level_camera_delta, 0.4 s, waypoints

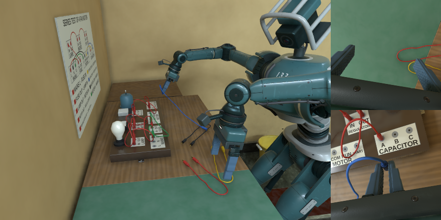R -32 462 1412, -48 87 -9, -8 6 99, 11. L 136 421 615, -19 98 -2, -10 0 100, 110. Base. Camera 595, -2 38 92, 100 5 0

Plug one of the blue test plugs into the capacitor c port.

R420519556504498527489 L500500500 B500500500
